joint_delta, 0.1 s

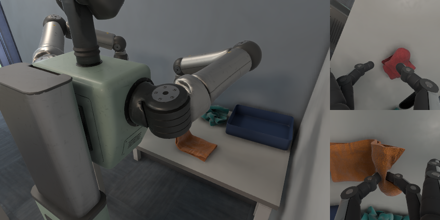R joints 102 20 -113 108 -69 5 89, 469 -66 94, 0 0 -100, 3 100 0, 4, tips 0 -15 145, 23 86 142, 0 7 147, -23 88 140. L joints 120 50 -128 114 -70 11 0, 480 295 144, 0 0 -100, 87 50 0, 42, tips 0 31 145, 23 -102 129, 0 -29 147, -23 -102 129. Torso joints 680. Base. Camera -317 -473 726, 72 46 -52, 53 -85 -1

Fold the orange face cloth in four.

R517581494543492505459496t500516493i500503498m500474485r500493504 L500500500499500500500501t500500500i500499500m500500500r500499500 B500500500
